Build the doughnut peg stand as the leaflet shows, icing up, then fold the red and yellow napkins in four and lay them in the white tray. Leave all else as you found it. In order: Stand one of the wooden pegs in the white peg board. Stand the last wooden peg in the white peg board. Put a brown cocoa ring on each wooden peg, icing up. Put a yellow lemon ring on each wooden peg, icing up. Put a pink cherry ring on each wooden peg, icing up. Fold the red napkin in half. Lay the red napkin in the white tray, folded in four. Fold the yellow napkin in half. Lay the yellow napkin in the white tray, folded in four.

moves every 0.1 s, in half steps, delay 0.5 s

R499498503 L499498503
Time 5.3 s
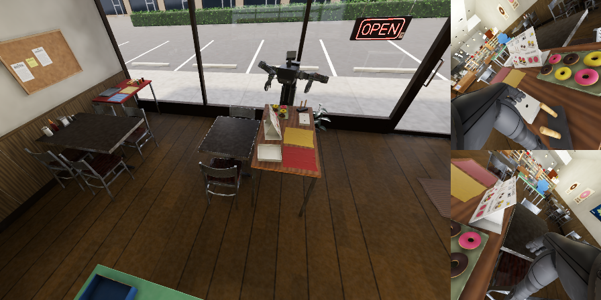C542 R627776847500600500440500420081t513490603i518589604m503590605r489590602l476588586e615726938 L750786837500600500560500580081t513510603i518411604m503410605r489410602l476412586e824772888

hold
Li501500500r500509501l500502501
Lm501500500r500536496l502520506
Li502500500m502500500r502554473l505545497
Lr502545457l506552474
Lr502522461l504534460
Lr501504479l502512467
Ll500501487
Ll501500498
Lr500499497l500499498
L495500504500502500500r500500498l501500499
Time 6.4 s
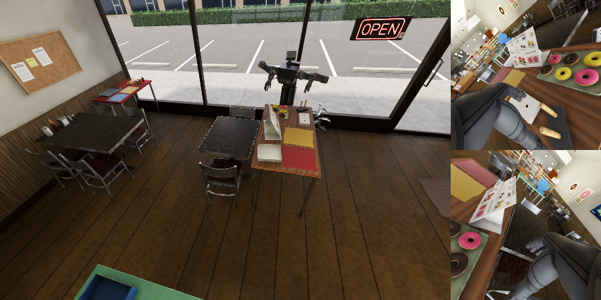C542 R627776847500600500440500420081t513490603i518589604m503590605r489590602l476588586e615726937 L750786837500600500560500580081t513510603i519411604m505410605r491463579l480456584e824772888

L487502505501506502500l500500499
L476504505501512504500r500500499l500500499e491508482
L466506507504518505500e487514473
L455508506505524507500e482518464
L446508510505530507500e477514457
L437506514504534505500e478508453
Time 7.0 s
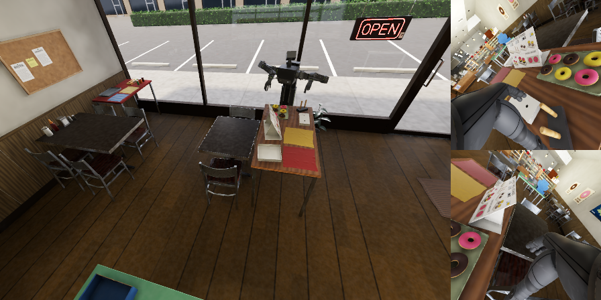C542 R627776847500600500440500420081t513490603i518589604m503590605r489590602l476588586e615726937 L749786837500600500560500580081t513511603i520411604m505410605r492466557l482467551e824772887

L433506515503538503500e471502447
L429504516503542503500e468496444
R500500504 L430502518501544502500e466486445
L433500520499544498500e468478446
L441500519498542494500e467466448
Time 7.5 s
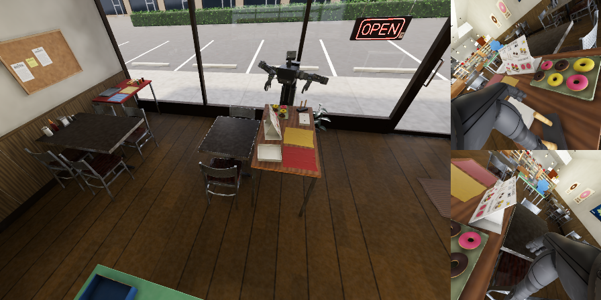C542 R627776847500600500440500420081t513490603i518589604m503590605r489590602l476588586e615726937 L742788837497600503570500571081t513511603i520411604m505410605r492466556l482467550e821775882

L450500515497540493500e470456456
Re501502497 L463500510494536490500e476446464
L477498502493532488500e484438476
L494498496493524488500e489434489
L510498488493518488500e499434503
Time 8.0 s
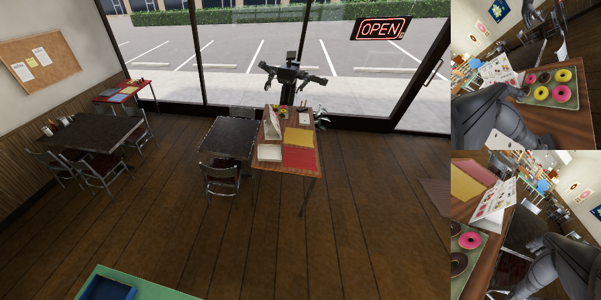C542 R627776847500600500440500420081t513490603i518589604m503590605r489590602l476588586e615726938 L728789840498600506588499547081t513511603i520411604m505410605r492466556l482467550e815773871

L527494481493512488500e508434516
L542498475494504490500e515440528
L555494470495498491500e525442542
L567494468494492496500e531454552
L574496469496488500500e532470556
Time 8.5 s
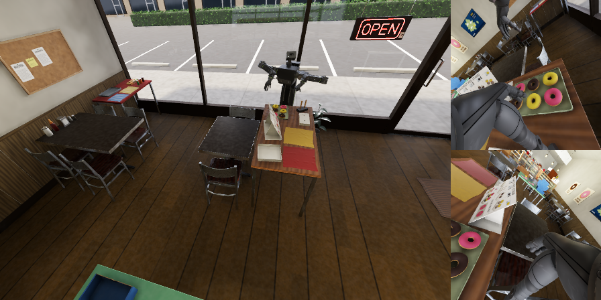C542 R627776847500600500440500420081t513490603i518589604m503590605r489590602l476588586e615726938 L721789841507600502597493524081t513511603i520411604m505410605r492466556l482467550e810762863

L577498472497486503500e536486559
L577500477500484504500e535498557
L574502480501484508500e532506556
L569506484502484510500e528512551
L562508489502486512500e528518549
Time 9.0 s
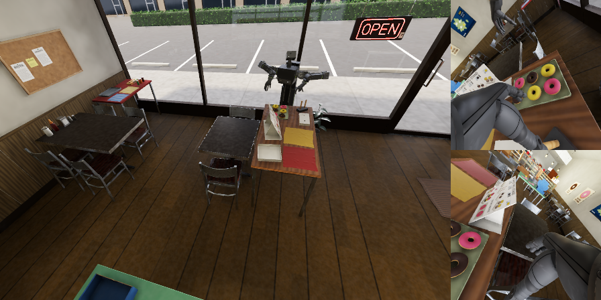C542 R627776847500600500440500420081t513490603i518589604m503590605r489590602l476588586e615726938 L729788835513599498597487521081t513511603i520411604m505410605r492466556l482467550e813749870

L553510493502486512500e523520543
L544510496502488510500e517520534
L533508498501490508500e514522527
L523506500500494506500
L515504501500496504500
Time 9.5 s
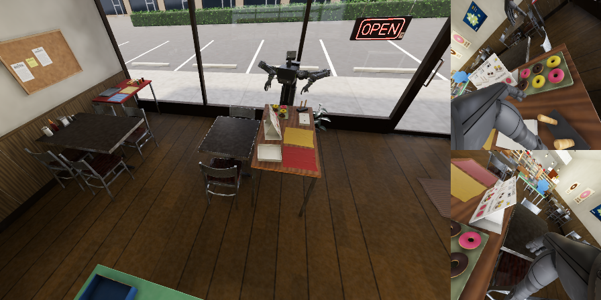C542 R627776847500600500440500420081t513490603i518589604m503590605r489590602l476588586e615726938 L745789830509600498595492531081t513511603i520411604m505410605r492466556l482467550e821748882

hold
hold
hold
L500498504500500500500
hold
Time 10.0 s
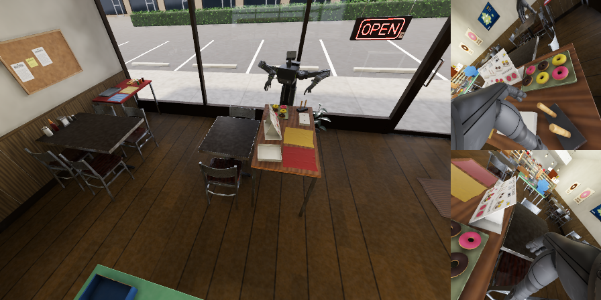C542 R627776847500600500440500420081t513490603i518589604m503590605r489590602l476588586e615726938 L753791828501600500592499538081t513511603i520411604m505410605r492466556l482467550e825752890

L500504504t500495501i500508501m500505500
L500518504t500490501i500513501m500511500
L500542504t500489501i500514501m500512500
L500572504t500487500i500511500m500512500
L500584504t500488500i500511500m500512500
L500576504t500488500i500510500m500512500
L500552504t500495500i500501500m500502500
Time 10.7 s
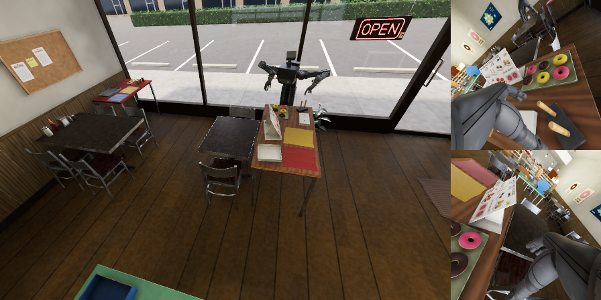C542 R627776847500600500440500420081t513490603i518589604m503590605r489590602l476588586e615726938 L754792828500600500592500539081t513508604i520416605m505413605r492466556l482467550e825752891

L500528504t501484498i500506499m500507499r500500498l500500498
Lt500498500i500502500m500504500r500499500l501500500
Lt500493499i500506499m500506499l500500499
Lt499504500i500499500m500501500r500500501l500500501
Lt500502500i500499500
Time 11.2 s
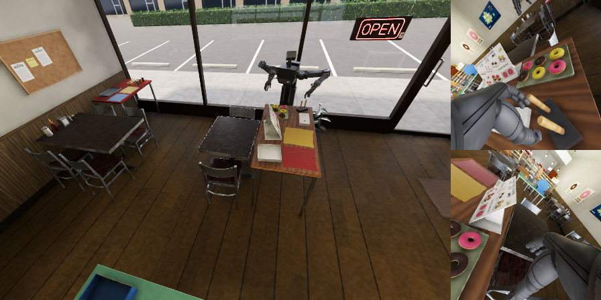C542 R627776847500600500440500420081t513490603i518589604m503590605r489590602l476588586e615726938 L754806829500600500592500539044t513490605i520434606m505432605r492466556l482467550e825752891

hold
hold
L500496504
hold
L500496504
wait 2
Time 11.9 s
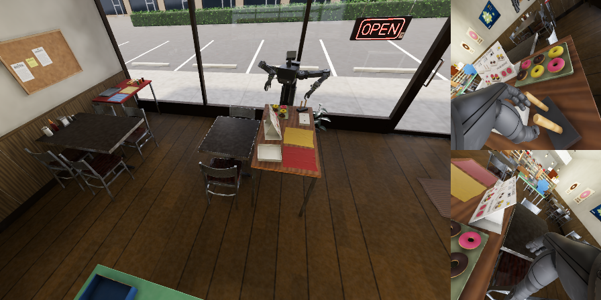C542 R627776847500600500440500420081t513490603i518589604m503590605r489590602l476588586e615726938 L754808829500600500592500539037t513485604i520436605m505436605r492466556l482467550e825752891

L497508503
L497520503
L497538503
L496550501
L499552503
L499550503
L499540503500498500500
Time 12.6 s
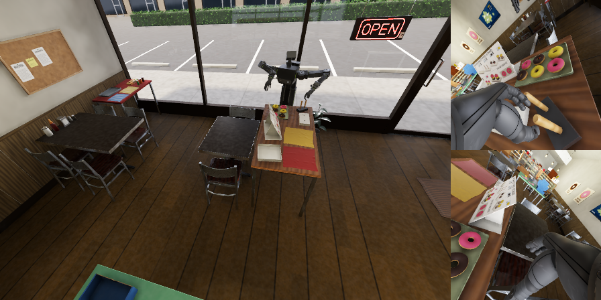C542 R627776847500600500440500420081t513490603i518589604m503590605r489590602l476588586e615726938 L754809829500600500592500539037t513485604i520436605m505436605r492466556l482467550e825752891

L499530503
hold
hold
hold
Lt500498500i500502500m500502500
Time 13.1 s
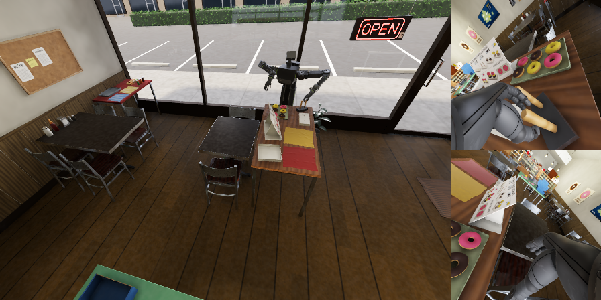C542 R627776847500600500440500420081t513490603i518589604m503590605r489590602l476588586e615726938 L754819829500600500592500539037t513485604i520436605m505436605r492466556l482467550e824753888

Lt500496500i500505500m500504500
Lt500496500
Lt500496500i500505500m500504500
Lt500497500i500505500m500504500
Lt500497500i500505500m500504500
Lt499497500i500505500m500504500
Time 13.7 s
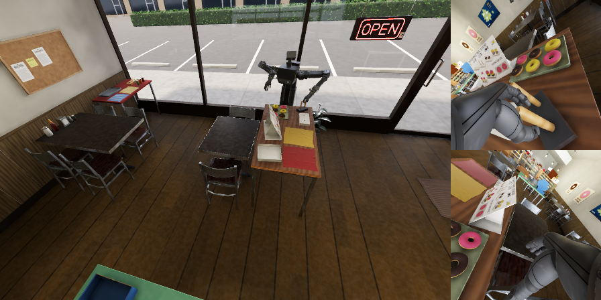C542 R627776847500600500440500420081t513490603i518589604m503590605r489590602l476588586e615726938 L754822829500600500592500540035t513484604i520437605m505437605r492466556l482467550e824753887

Lt499497500i500505500m500504500
Lt500497500i500505500m500504500
L499500503t500496500i500505500m500504500
Li500505500m500504500
Lt500501500i500501500m500504500
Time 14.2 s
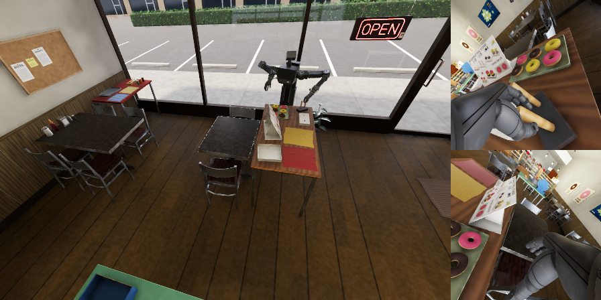C542 R627776847500600500440500420081t513490603i518589604m503590605r489590602l476588586e615726938 L754822829500600500592500540023t513479604i520445605m505443605r492466556l482467550e824753887

Lm500504500
Lm500505500
Lt500498500i500502500m500499500
Lt501493499i499504499m500501499r500500499l500500499
Lm500500499r500500498l500500498
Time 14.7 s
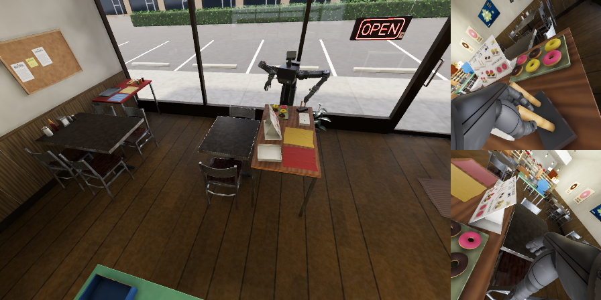C542 R627776847500600500440500420081t513490603i518589604m503590605r489590602l476588586e615726938 L753822829500600500592500540014t512476604i520450606m505449605r492466556l482467550e824753887

Lm500502499r500500497
Lt500494499i500504499l501500498
Lr500500498l501499498
Lr500500498
Lm500503499l500499498
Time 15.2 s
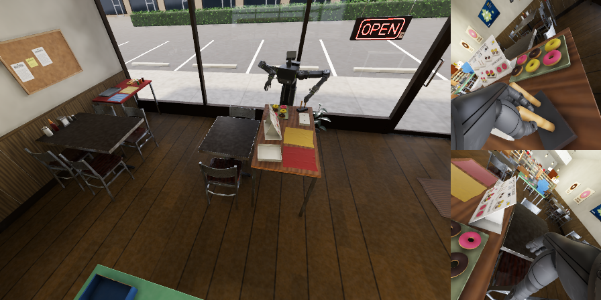C542 R627776847500600500440500420081t513490603i518589604m503590605r489590602l476588586e615726938 L753822829500600500592500540013t513477604i520451606m505451605r492466555l482467550e824753887

Lr500499498
L501492504t501493498
L501482504
L501462502i499504498r499499499l500500499
L497438499i499505498e508504514
L493424488
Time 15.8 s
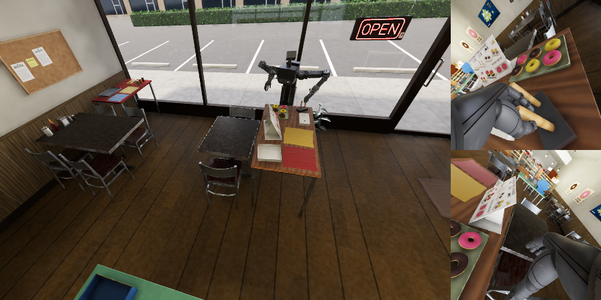C542 R627776847500600500440500420081t513490603i518589604m503590605r489590602l476588586e615726938 L753822829500600500592500540012t512476605i521451606m505451605r492466551l482466546e824753887

L488422468500498500500r500500499
L481436441500496500500
L473458412498494501500t502492499
L467480393498492501500l500499499
L463498381498490501500r500499499
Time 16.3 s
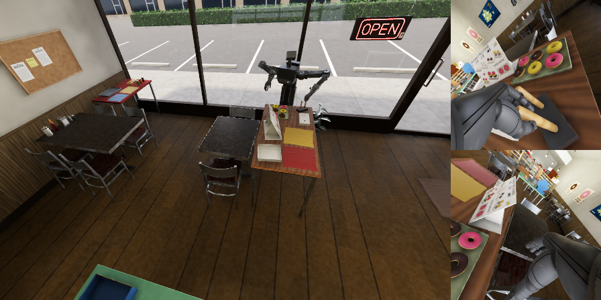C542 R627776847500600500440500420081t513490603i518589604m503590605r489590602l476588586e615726938 L754815829500600500592500540012t512476604i521452605m505452605r491465550l482466545e824753888

L462510378498490501500
L462518378498490501500
L463522381498490501500
L463524388497490499500
L470522405497492499500
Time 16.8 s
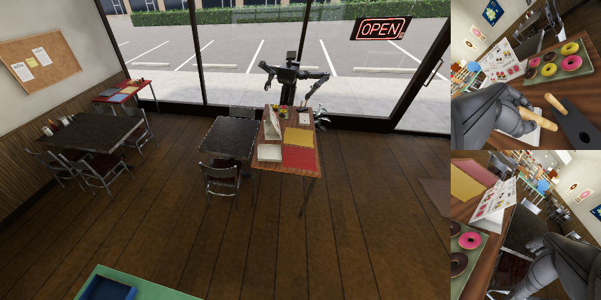C542 R627776847500600500440500420081t513490603i518589604m503590605r489590602l476588586e615726937 L749805813500600500590500543012t513476605i521452605m505452605r491465549l482466544e820756879

L476516428
L485508456497496499500
L492502479
hold
hold
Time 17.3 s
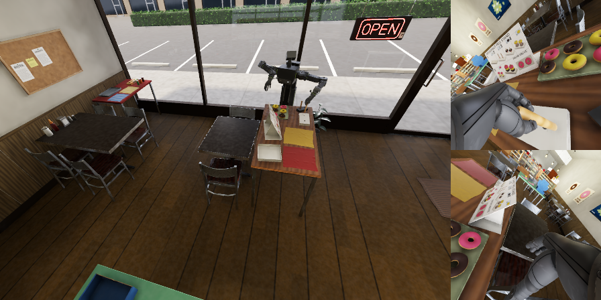C542 R627776847500600500440500420081t513490603i518589604m503590605r489590602l476588586e615726938 L741809788499600501587500549012t513476605i521451605m505452605r491464548l482465544e806765860

hold
hold
L499504503
L501508504499500498500
L501516504500500496500
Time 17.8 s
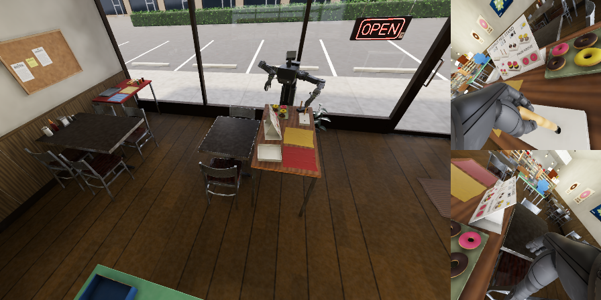C542 R627776847500600500440500420081t513490603i518589604m503590605r489590602l476588586e615725938 L739811780500600500586500551012t513476605i521451605m505452605r491464548l482465544e799769853

L501522504
L499526503
L499528503
L500530504
L500532504
L499528503
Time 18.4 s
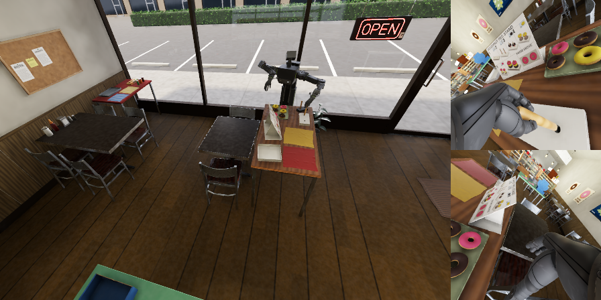C542 R627776847500600500440500420081t513490603i518589604m503590605r489590602l476588586e615726938 L739813780501600500586499551012t513476605i521451605m505452605r491464548l482465544e798769853

L499522503
hold
hold
hold
hold
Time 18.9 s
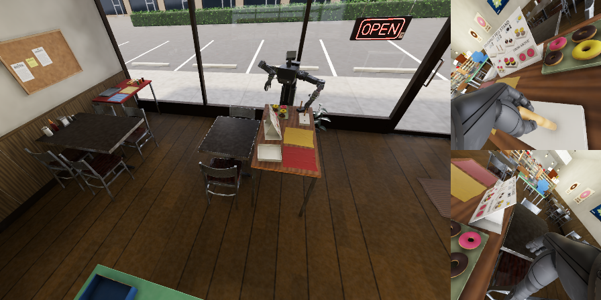C542 R627776847500600500440500420081t513490603i518589604m503590605r489590602l476588586e615726938 L739819780502600500586498551012t513476605i521451605m505452605r491464548l482465544e798771853

Lt501496499i499503500m500501500
Lt500499500i500501500m500501500
Lt500501500i500499500m500499500
Lt500502500i500498500m500498500
Lt500502500i500497500m500497500
Lt500503500i500497500m500497500
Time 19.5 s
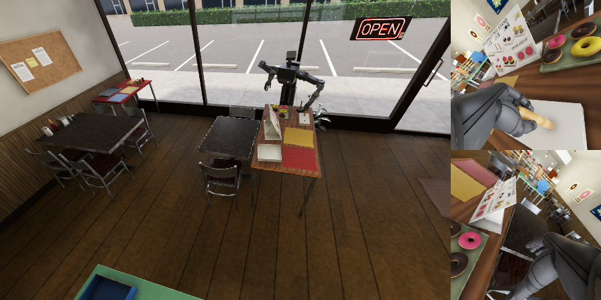C542 R627776847500600500440500420081t513490603i518589604m503590605r489590602l476588586e615726938 L739822780502600500586498551012t513476605i521451605m505452605r491464548l482465544e798771853

Lt500507500i500490500m500491500r500500501l500500501
L500498504t500509499i499487499m500487500l501502504
Lt500506499m500489500r500502504
Lr500501503l500501502
Li500498500l500500501
Lt500499500r500500502l500500501
Ll501501502
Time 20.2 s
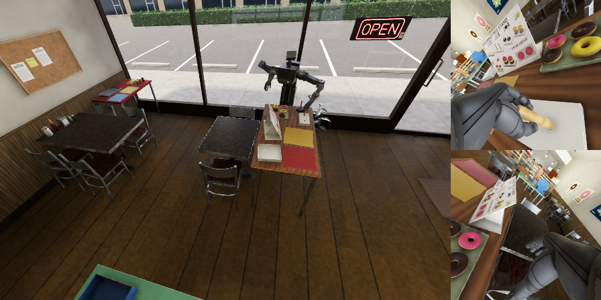C542 R627776847500600500440500420081t513490603i518589604m503590605r489590602l476588586e615726938 L739822780502600500586498551021t512480605i521446606m506447605r491464548l482465544e798771853

hold
Lr500500502
Ll500500501
hold
hold
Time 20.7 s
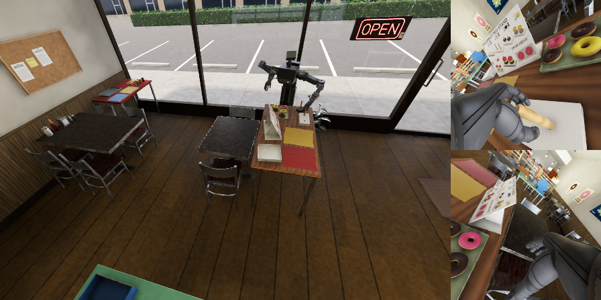C542 R627776847500600500440500420081t513490603i518589604m503590605r489590602l476588586e615726938 L739822780502600500586498551038t512486604i520435605m506436605r492465552l482467547e798771853

Lr500501501
hold
L499488503
L499476503
L500450506
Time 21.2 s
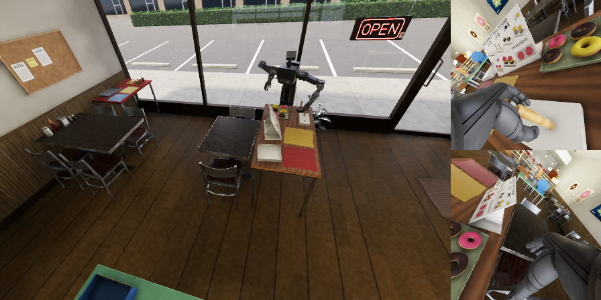C542 R627776847500600500440500420081t513490603i518589604m503590605r489590602l476588586e615726938 L739822780502600500586498551037t512485604i520435605m506436605r492466555l482468550e798771853

L499430515
L499418537500498500500
L498418561500494500500
L498430589500492500500
L498446612501490502500
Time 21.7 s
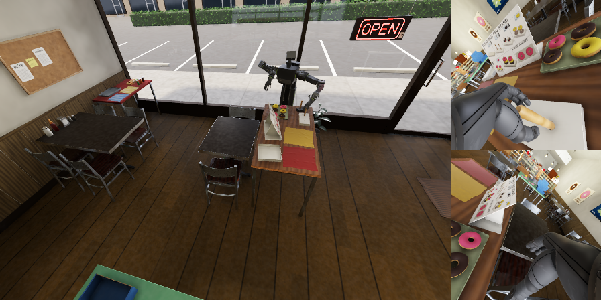C542 R627776847500600500440500420081t513490603i518589604m503590605r489590602l476588586e615726938 L739821780502600500586498551037t512485604i520435605m506436605r492467556l482468550e798771853

L495468626501490502500
L495490633501488502500
L495512631501490502500e553474565
L495528622503490503500
L497532598503492503500
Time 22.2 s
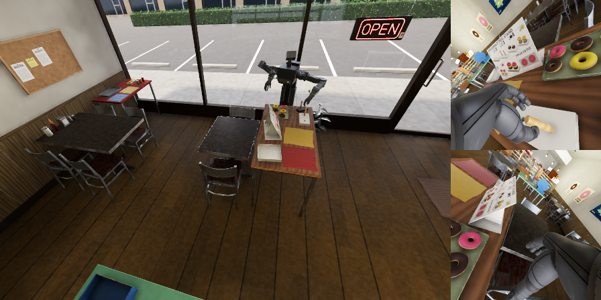C542 R627776847500600500440500420081t513490603i518589604m503590605r489590602l476588586e615726938 L739806788502600500585498553037t512485604i520435605m506436605r492467556l482468550e804766857

L497528570
L499518541
hold
hold
L500500504500500500500
